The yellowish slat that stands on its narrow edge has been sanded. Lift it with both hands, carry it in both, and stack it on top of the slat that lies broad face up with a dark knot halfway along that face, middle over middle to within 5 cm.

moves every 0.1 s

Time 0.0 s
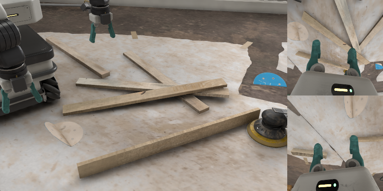C534 R416611396500600500580500560072e371502424 L459599488500600500580500560072e425478495

hold
R500503500 L500503500
R500510500e500509500 L500510500e500509500
R499519500e500517500 L500519500e499517500
R499525500e500523500 L499525500e500523500
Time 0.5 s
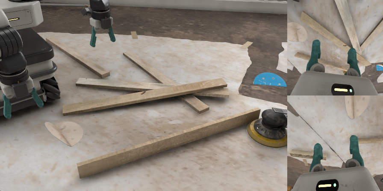C534 R415616396500600500580500560072e371506424 L459604488500600500580500560072e425482495

R500526500e501524499 L499526500e502524499
R500524500e500522500 L500524500e501522500
R500520500e499519501 L500519500e497519501
R500512500e497513502 L500512500e493513502
hold
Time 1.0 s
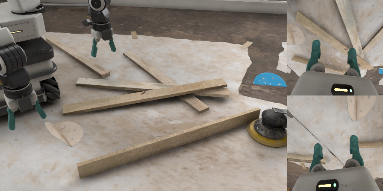C534 R416626396500600500580500560072e371516424 L459614488500600500580500560072e425492495

hold
hold
hold
hold
R503502499499496498480 L503502493499504498480
R508503497499492497500 L508504483499510496500
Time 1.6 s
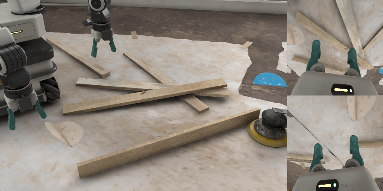C534 R416626396500600500580500560072e371516424 L459614487500600500581500559072e425493495

R514504495497485494500 L515507469499518493500
R520505493495479492500 L521509458499524491500
R524507492494476491500 L525511450499528489500
R525508491493475491500 L526513447500529488500
R525508491492474491500 L526514447501529487500
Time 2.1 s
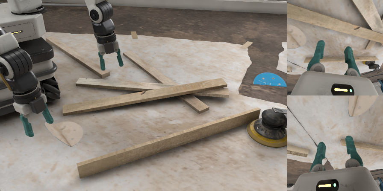C534 R425628392512599495556497583052e372521420 L469618468513599496596488525052e430499484

R525508491491474491500 L526514447502530486500
R525509492490475491500 L526515447503530486500
R525509491489475491500 L527516447504529486500
R525510491488475492500 L527517446505528485500
R525510491487475493500 L527517446506528485500
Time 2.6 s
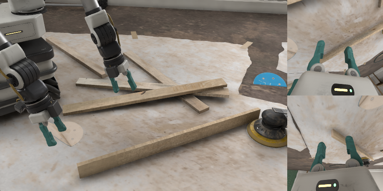C534 R438632388530595488514508599052e373528416 L483626441531594490591467474052e431512465

R525510492486476493500 L526518447507528484500
R525511492486477493500 L526518448508527484500
R523511492486479494500 L525518450509525484500
R521510493486481494500 L523517455509522485500
R517508494488484495500 L518514463508518488500
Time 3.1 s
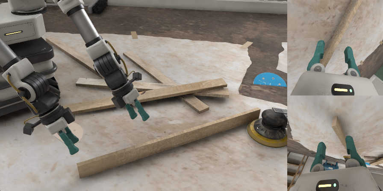C534 R452638383548586482474534590052e375539414 L498636413550585484554455429052e429534450

R514507495490487496500 L514511471506515490500
R509505497493492498500 L510508481504510492500
R505503498496495499500 L507505488502506495500
R503501499 L503502494
hold
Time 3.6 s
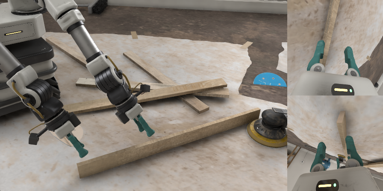C534 R456640382553582480463544582052e375545413 L502640403556581481537456418052e429544447

L500500500500500499500
hold
hold
R500513500500500499491 L501513501500500500491
R500525500500500499483 L502525501501500500483
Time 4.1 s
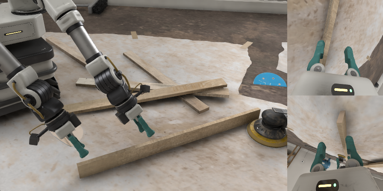C534 R456642382553582480463544582052e375546413 L502641403556581481537456418052e428546447

R500534500 L502534500
R501534499 L501534498
R501529498 L501529499
R500520499 L500520500
R498510505 L498510505
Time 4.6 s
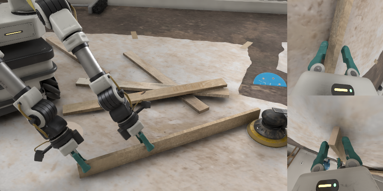C534 R457657381554582480463544582035e374563414 L503656402556581482537457418035e430562450

R496502510 L496503510
R496499508 L496499507
L498500503
hold
R500500500500500500465 L500500500500500500465
hold
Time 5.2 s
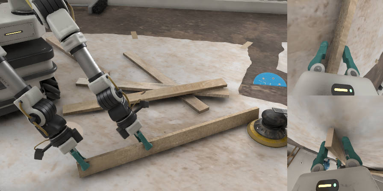C534 R455657384554582480463544582035e376560415 L502657405556581482537456418035e429560448

hold
hold
hold
hold
hold
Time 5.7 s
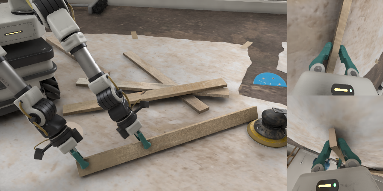C534 R455657384554582480463544582014e376560415 L502657405556581482537456418014e429560448

Le496502497
hold
Le493502496
hold
Le493503496
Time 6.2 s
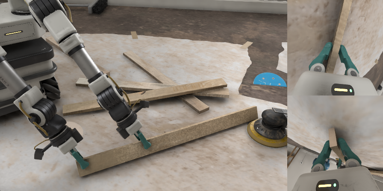C534 R455657384554582480463544582014e376560415 L502657405556581482537456418014e427561447

hold
Le492504496
R500498500 L500497501
R500492500 L500490501
R499481503500501500500 L499478503
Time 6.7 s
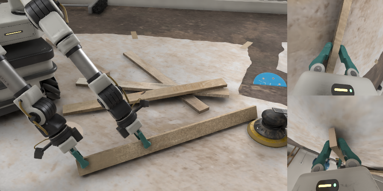C534 R455656384554582480463544582014e376558415 L502656406556581482538456418014e424561445

R497470508501501501500 L497466507501500499500
R493465516502501502500 L493461516503500500500
R488468526503502503500 L488462526504500500500
R484478534504502504500 L485472533505500500500
R484490538504502504500 L484485537506500501500
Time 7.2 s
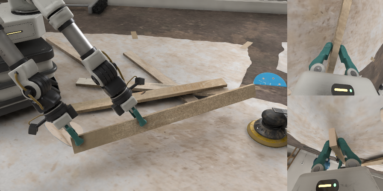C534 R451640394551584482464540584014e378536421 L497639415556581486536460416014e420538443

R483500539504502505500 L484495538506500501500
R483504540504501505500 L483499539506499500500
R483505540505501504500 L483501539506499500500
R482505541505501504500 L483501539506499500500
R483505541505501504500 L483501539507500500500
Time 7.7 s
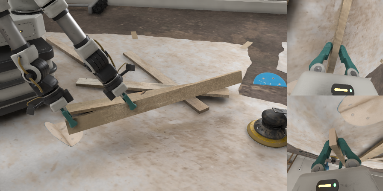C534 R442641415545588488464531588014e380528433 L488638435556583494537469412014e417531443

R483505540504501505500 L484501539507500500500e496493501
R483507540504501505500 L483502539506499500500
R482509540504501504500 L483503540506499500500
R483512539504501504500 L483506538506500500500
R484514537504501504500 L485510535506500500500e504506500
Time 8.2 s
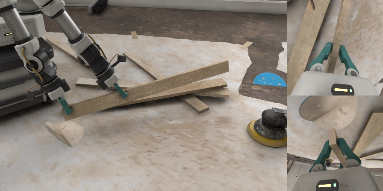C534 R434644433540592493464523590014e381526444 L481640453555583502537478410014e415529443

R487515530504501504500 L488511529505500500500e508505502
R491512521 L491508520e505505501
R494508511 L495504511502499500500e503503501
R497504505500500501500 L497501505
L499500502
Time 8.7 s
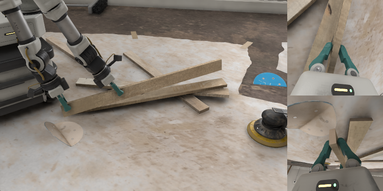C534 R429649445536593497464517592014e382528449 L476644464555583507537483409014e418531444

hold
hold
R500507500 L500507499
R500513500 L500514500e506513500
R500513500500499500500 L501515500
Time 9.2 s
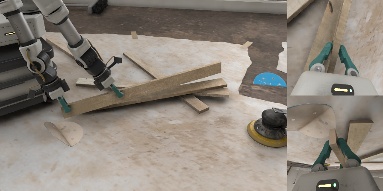C534 R429651445535594496464517592014e383530450 L476647464555583507537484409014e419534443

R500510500500499499524 L500510500
L500505499
L500502500
R500501500
hold
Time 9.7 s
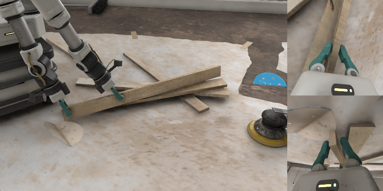C534 R429654445535594497463517591037e383533449 L476650464555583508537484409014e419536443

hold
hold
Le505500503
Le508498505
R500495501 Le509497506
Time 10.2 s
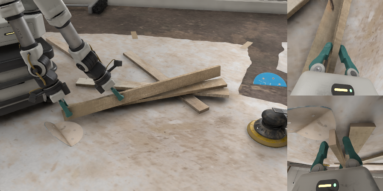C534 R429654445535594497463517591038e383533449 L476650464555583508537484409014e420536444

R499478504 L500500500
R496461503 L500499501499501499500
R490453496 L499499504495504497500
R482456485500500500534 L498499507490507495500
R473468473 L497499509487509495500e530499522
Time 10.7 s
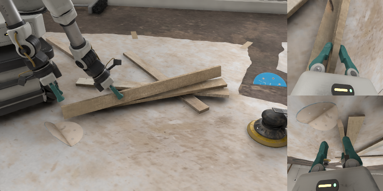C534 R425635443536593497463517591038e376516448 L476650466559581499532476408014e426535447

R467480465 L496500509486509495500e530503522
R464490463 L497500509487509496500
R469496468 L497501507489508497500
R481500481 L498501505493505498500
hold
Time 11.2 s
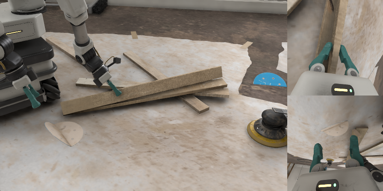C534 R410630427536593497463517591072e368507434 L474650470562575476519456412014e437538456

hold
hold
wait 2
L500499499500502499500
L500498499499502499500
L500498499
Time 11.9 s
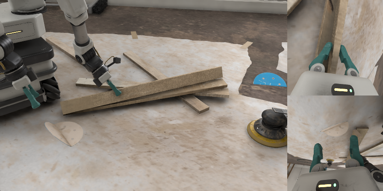C534 R410630427535593497463517591072e368507434 L474649470562574475517456412014e437538456

L500498499499502499500
hold
hold
hold
L500500500499502499500
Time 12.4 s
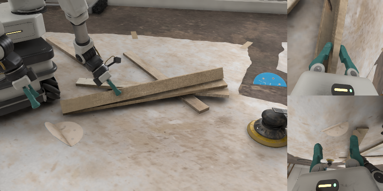C534 R410630427535593497463517591072e368507434 L474649470562574473516455412014e437538456

L501500500499504498500
L501500500499505497500
L500499500499503498500
L500499499
hold
L500500500
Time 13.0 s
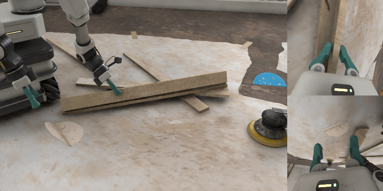C534 R410630427535593497463517591072e368507434 L474649469562572469511453412014e438539456

L500500500500501499500
hold
hold
L500500501498501499500
L500501501497502499540
